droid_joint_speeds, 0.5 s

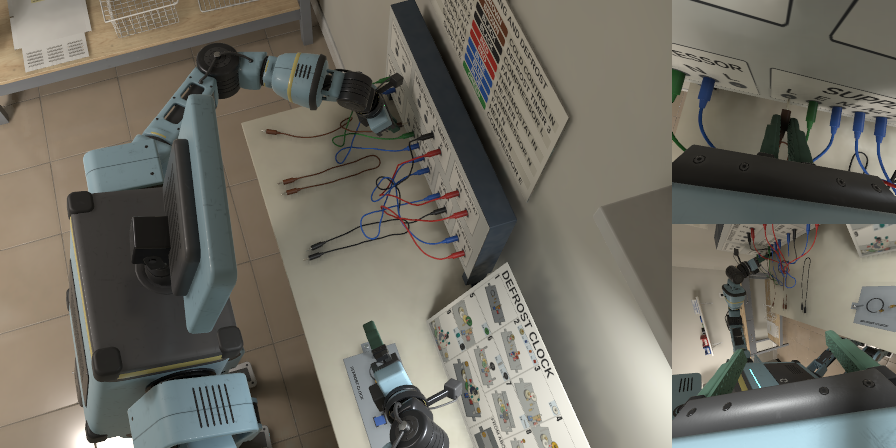R joints -17 109 53 110 -23 65 -165, 407 -232 388, 2 84 -55, 23 -54 -81, 110. L joints 103 53 -87 84 70 -62 36, 646 368 123, 49 -1 -87, 0 -100 1, 12. Torso joints 457. Base. Camera 257 -527 1623, 10 41 -91, 96 -29 -2

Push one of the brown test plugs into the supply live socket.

[0.00, 0.00, 0.00, 0.00, 0.00, 0.00, 0.00, 0.00, 0.00, -0.07, 0.01, -0.13, 0.03, 0.01, -0.07, 1.00, 0.000, 0.000, 0.000, 0.000]
